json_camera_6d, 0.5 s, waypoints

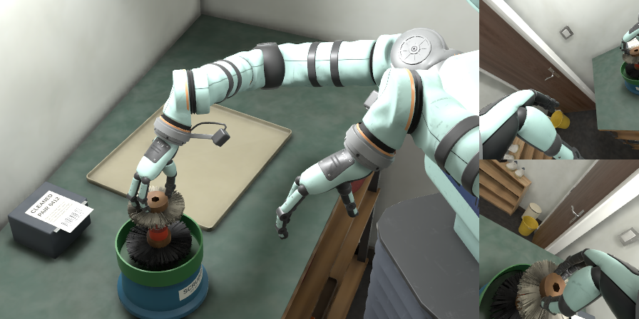R -144 70 1331, 0 76 65, -74 43 -51, 37, tips 13 15 104, 18 64 105, 4 65 105. L 102 77 997, -1 76 64, 95 -19 23, 81, tips 13 10 103, 18 -89 104, 3 -90 105. Base. Camera 1147, 0 -76 -64
{"right": {"position": [-0.144, 0.070, 1.331], "rotation": [0.671, 0.478, -0.567, -0.741, 0.433, -0.513], "gripper": 0.037, "thumb": [0.013, 0.015, 0.104], "index": [0.018, 0.064, 0.105], "middle": [0.004, 0.065, 0.105]}, "left": {"position": [0.102, 0.077, 0.997], "rotation": [-0.299, -0.616, 0.728, 0.954, -0.189, 0.232], "gripper": 0.081, "thumb": [0.013, 0.010, 0.103], "index": [0.018, -0.089, 0.104], "middle": [0.003, -0.090, 0.105]}, "base": [0.000, 0.000, 0.000]}

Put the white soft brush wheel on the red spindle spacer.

{"right": {"position": [-0.144, 0.092, 1.350], "rotation": [0.671, 0.479, -0.566, -0.741, 0.433, -0.513], "gripper": 0.022, "thumb": [0.014, 0.039, 0.098], "index": [0.017, 0.050, 0.102], "middle": [0.004, 0.055, 0.103]}, "left": {"position": [0.102, 0.077, 0.997], "rotation": [-0.299, -0.616, 0.729, 0.954, -0.189, 0.232], "gripper": 0.081, "thumb": [0.013, 0.010, 0.103], "index": [0.018, -0.089, 0.104], "middle": [0.003, -0.090, 0.105]}, "base": [0.000, 0.000, 0.000]}
